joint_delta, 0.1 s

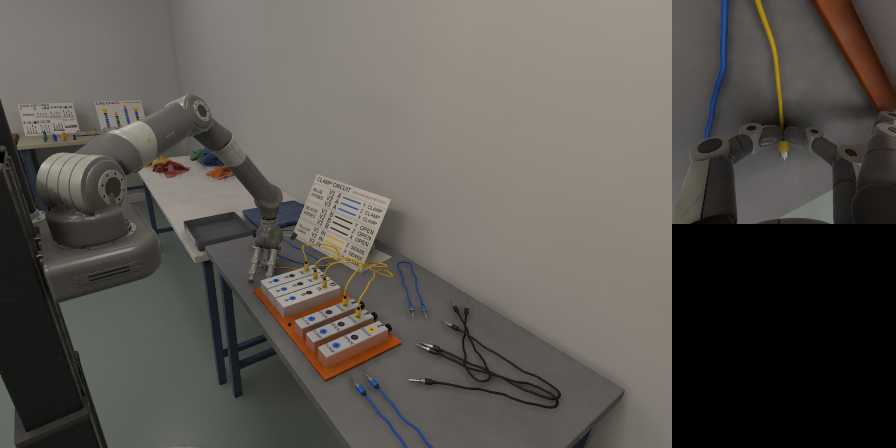R joints -43 73 -22 80 26 42 131, 596 277 869, -2 -2 -100, -74 -67 3, 1, tips 0 -14 158, 30 122 160, 0 10 161, -30 125 157. Torso joints 984. Base. Camera 21 -865 1619, 56 72 -41, 80 -60 3

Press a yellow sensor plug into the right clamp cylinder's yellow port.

R500500500500500499500499t500513490i500494505m500477483r500492507 B500500500
